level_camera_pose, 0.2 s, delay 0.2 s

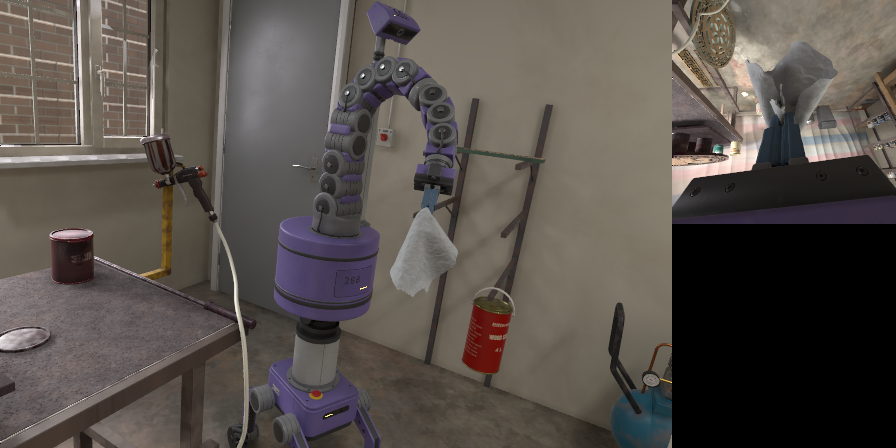R 244 208 1030, -20 77 -60, 95 0 -30, 4. Base. Camera 1351, 3 24 97, 99 -11 0
R561552508480577440595500470004 B500500500

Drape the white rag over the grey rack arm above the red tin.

R561552508481577440595500470000 B509523573
